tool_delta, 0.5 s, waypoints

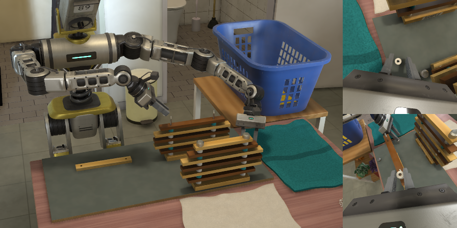R -16 889 1622, 71 70 7, 9 0 -100, 19. L 302 1056 1643, -12 85 -52, -97 0 23, 33. Base. Camera 1112, 0 49 87, 100 -1 0

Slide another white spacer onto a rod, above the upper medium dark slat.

R510499519500500500494 L500500500 B500500500
